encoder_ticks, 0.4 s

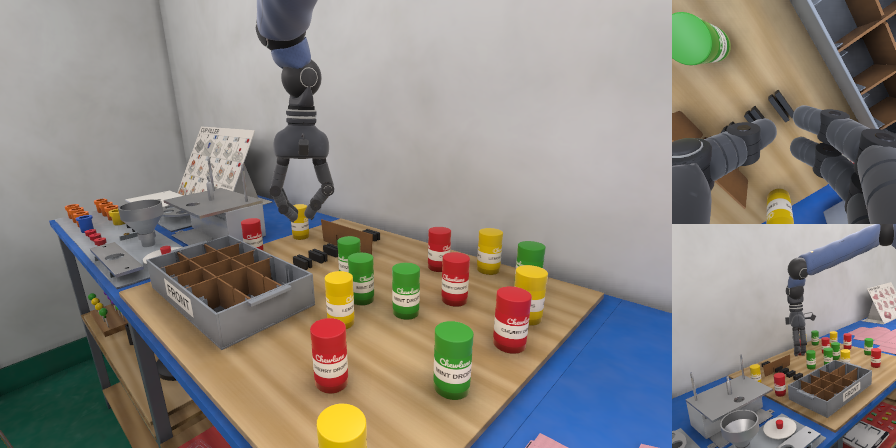R joints 113 9 -113 95 -68 25 23, 735 110 147, -7 3 -100, -88 46 8, 13, tips 0 -18 176, 15 17 178, -15 17 178. Torso joints 622. Base. Camera 373 -635 388, 49 81 -32, 85 -53 -5
3329,2148,767,3125,1278,2329,2314,13,0,-18,176,15,17,178,-15,17,178,622,0,0,2048

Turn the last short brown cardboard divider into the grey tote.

3333,2081,700,2996,1303,2383,2051,13,0,-19,176,15,17,178,-15,17,178,622,0,0,2048
